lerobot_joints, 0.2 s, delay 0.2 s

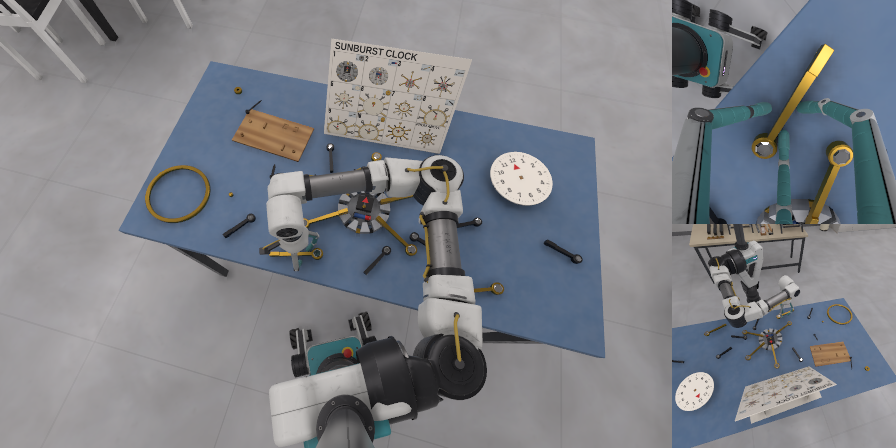R joints 94 22 -89 109 -93 91 -81, 416 36 833, 0 0 -100, 98 -21 0, 38, tips 0 -25 199, 22 13 200, -22 13 199. Torso joints 254. Base. Camera 142 -17 1752, 35 -8 -93, -22 -98 0
{"j1.pos": 93.8, "j2.pos": 22.3, "j3.pos": -88.8, "j4.pos": 109.0, "j5.pos": -93.1, "j6.pos": 91.2, "j7.pos": -81.4, "grip.pos": 22, "thumb_x.pos": 0.0, "thumb_y.pos": -24.8, "thumb_z.pos": 199.4, "index_x.pos": 22.1, "index_y.pos": 12.6, "index_z.pos": 199.6, "middle_x.pos": -22.1, "middle_y.pos": 12.6, "middle_z.pos": 199.4, "t1.pos": 254.4, "forward.pos": 0.0, "left.pos": 0.0, "turn_left.pos": 0.0}

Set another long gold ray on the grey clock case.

{"j1.pos": 93.8, "j2.pos": 22.3, "j3.pos": -88.8, "j4.pos": 109.0, "j5.pos": -93.1, "j6.pos": 91.2, "j7.pos": -81.4, "grip.pos": 11, "thumb_x.pos": 0.0, "thumb_y.pos": -10.3, "thumb_z.pos": 196.1, "index_x.pos": 15.0, "index_y.pos": 8.9, "index_z.pos": 199.6, "middle_x.pos": -15.0, "middle_y.pos": 9.0, "middle_z.pos": 199.4, "t1.pos": 254.4, "forward.pos": 0.1, "left.pos": -0.1, "turn_left.pos": 0.0}
